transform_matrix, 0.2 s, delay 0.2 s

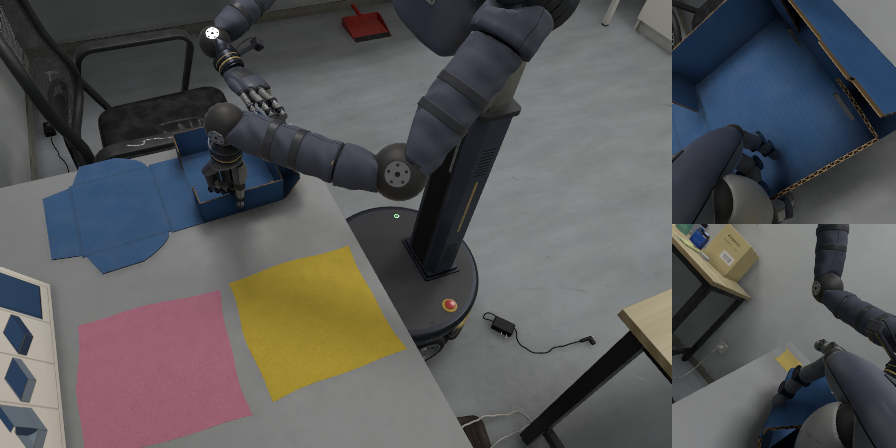R 396 -119 863, -8 53 -85, -33 79 52, 96, tips 16 -11 123, 22 68 127, 4 154 102, -18 145 98, -35 115 94. L 509 84 838, -5 42 -91, -13 90 42, 12, tips 13 -46 122, 15 -102 124, 6 -44 74, -10 -40 66, -22 -39 60. Base. Camera 621 798 1633, -27 -58 -77, -93 36 6
right matrix: -0.940 -0.332 -0.080 0.396 -0.322 0.786 0.528 -0.119 -0.112 0.522 -0.846 0.863; gripper: 0.096; thumb: 0.016 -0.011 0.123; index: 0.022 0.068 0.127; middle: 0.004 0.154 0.102; ring: -0.018 0.145 0.098; little: -0.035 0.115 0.094
left matrix: -0.991 -0.128 -0.048 0.509 -0.137 0.898 0.417 0.084 -0.011 0.420 -0.907 0.838; gripper: 0.012; thumb: 0.013 -0.046 0.122; index: 0.015 -0.102 0.124; middle: 0.006 -0.044 0.074; ring: -0.010 -0.040 0.066; little: -0.022 -0.039 0.060
base: 0.000 0.000 0.000

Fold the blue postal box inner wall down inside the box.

right matrix: -0.929 -0.356 -0.099 0.413 -0.357 0.797 0.486 -0.115 -0.095 0.487 -0.868 0.858; index: 0.021 0.062 0.126; middle: 0.004 0.154 0.101; little: -0.037 0.119 0.090
left matrix: -0.991 -0.121 -0.064 0.509 -0.136 0.887 0.441 0.086 0.004 0.445 -0.895 0.830; gripper: 0.009; thumb: 0.014 -0.052 0.119; index: 0.016 -0.105 0.123; ring: -0.010 -0.040 0.067; little: -0.021 -0.039 0.059
